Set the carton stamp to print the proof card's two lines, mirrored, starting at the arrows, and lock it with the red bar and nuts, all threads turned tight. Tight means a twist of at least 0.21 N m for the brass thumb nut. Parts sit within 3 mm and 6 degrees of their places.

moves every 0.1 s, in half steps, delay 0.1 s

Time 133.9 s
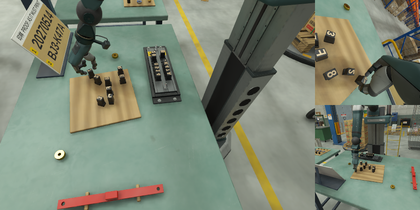C553 R433627388512595528417525451015t515526624i515568625m506544574e490490398

Ri500496500
R500500500t500503500i500496500
Rt499503500i500496500
Rt500499500i499500500
Rt500503499i500496499
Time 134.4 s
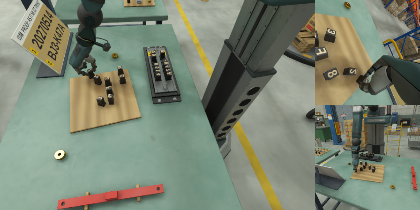C553 R433628388512595528417525451009t516529624i515564625m506544574e489492398

Rt501508498i502491497m500500497
Rt501512497i502488496
Rm500500497
Rt501512497i501489497m500500497
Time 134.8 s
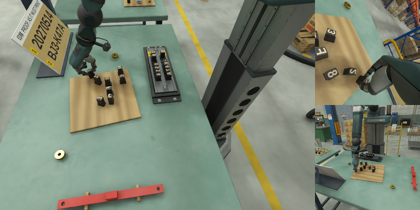C553 R433628388512595528417525451007t515531624i516562625m507544572e489492398

R500496500m500500497
R500476500m500500497
R503450501m500500497
R516426505499502498500
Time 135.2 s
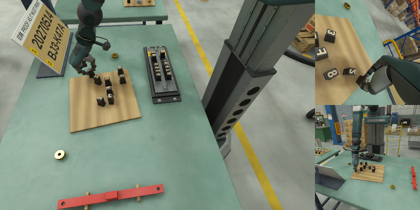C553 R433626388512595528417525451007t516531624i515562625m507544568e490490398

R537416511499506498500i502488496m500500497
R572440521497510497500
R602474530496516493500m500500497
R617492535496518493500
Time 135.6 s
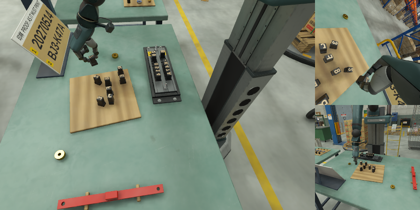C553 R442611390514595526415525454007t516531624i515562625m507544565e493473399

R619498535496518493500
R619500535496518493500
R617502535496518493500
R614502534496520493500
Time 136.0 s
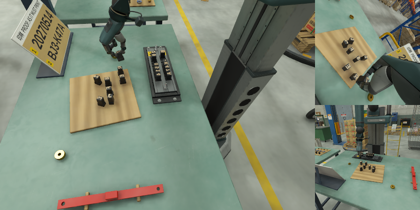C553 R468610397521596520411528465007t516531624i515562625m507544563e496465402

R607500532496520493500
R589502528498516492500
R570504521498512494500
R547504514499510496500
